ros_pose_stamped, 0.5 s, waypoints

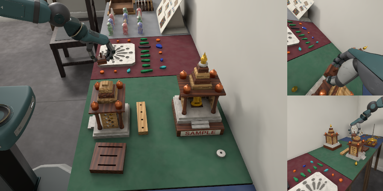R 475 174 268, -2 8 -100, 97 24 0, 34, tips 16 21 124, 24 70 126, 6 70 125. Base. Camera 646 -626 766, -1 75 -66, 100 -2 -4
pose: {position: {x: 0.4746, y: 0.1742, z: 0.2685}, orientation: {x: -0.617, y: -0.786, z: -0.026, w: 0.034}}
gripper: {position: 0.0339}
thumb: {thumb_x: 0.0156, thumb_y: 0.0213, thumb_z: 0.1243}
index: {index_x: 0.0244, index_y: 0.0699, index_z: 0.1256}
middle: {middle_x: 0.0064, middle_y: 0.0705, middle_z: 0.1254}
base: {forward: 0.0000, left: 0.0000, turn_left: 0.000}

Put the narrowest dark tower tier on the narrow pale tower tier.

pose: {position: {x: 0.4925, y: 0.0777, z: 0.2554}, orientation: {x: -0.699, y: -0.714, z: -0.026, w: 0.032}}
gripper: {position: 0.0194}
thumb: {thumb_x: 0.0170, thumb_y: 0.0253, thumb_z: 0.1234}
index: {index_x: 0.0241, index_y: 0.0672, index_z: 0.1251}
middle: {middle_x: 0.0062, middle_y: 0.0694, middle_z: 0.1249}
